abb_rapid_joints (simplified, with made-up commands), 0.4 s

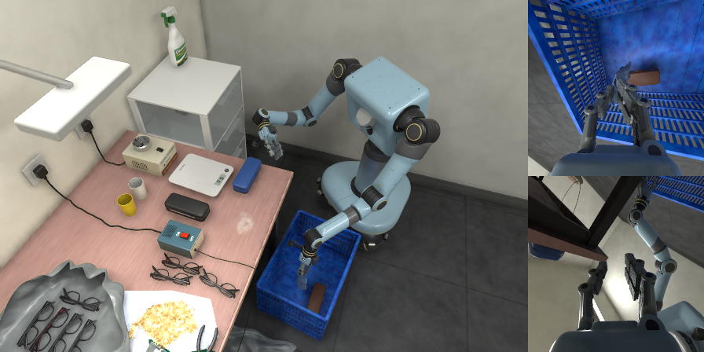R joints 32 18 104 94 -82 -100, 544 -112 678, 17 97 -18, -78 2 -63, 31. L joints 40 2 58 -5 -66 116, 615 283 292, 24 11 -96, -87 -41 -26, 3. Torso joints 113. Camera 1113 885 1840, -30 -59 -75, -89 46 -1
T_ROB_R: MoveAbsJ [32.5,18.4,104.2,93.7,-81.6,-99.9], v10, fine, tool0;
T_ROB_R: g_MoveTo 30.8;
T_ROB_L: MoveAbsJ [39.8,1.8,58.5,-5.1,-65.8,116.1], v10, fine, tool0;
T_ROB_L: g_MoveTo 3.0;
Set_torso [113.1];

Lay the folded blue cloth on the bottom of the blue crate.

T_ROB_R: MoveAbsJ [34.0,19.6,107.7,94.6,-80.5,-98.3], v150, fine, tool0;
T_ROB_L: MoveAbsJ [40.0,1.8,64.4,-4.9,-68.3,115.9], v150, fine, tool0;
T_ROB_L: g_MoveTo 0.3;
Set_torso [70.9];
